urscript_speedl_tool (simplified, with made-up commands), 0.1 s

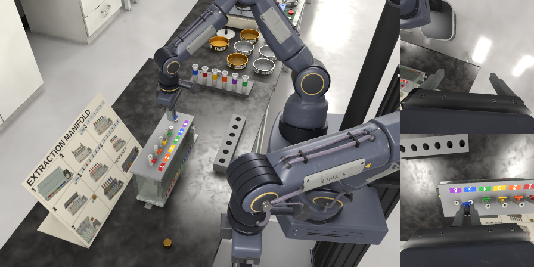R -94 898 968, 1 100 1, -30 1 -95, 12. L 81 684 351, 0 100 0, -8 0 -100, 110. Base. Camera 1115, 0 71 70, 100 0 0

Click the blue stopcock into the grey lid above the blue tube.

right: speedl(in_tool([-0.004, 0.008, 0.009, 0.00, 0.00, 0.00]), a=5)
right: rq_move(255)
left: speedl(in_tool([0.000, 0.000, 0.000, 0.00, 0.00, 0.00]), a=5)
left: rq_move(0)
set_base([0.000, 0.000, 0.00])
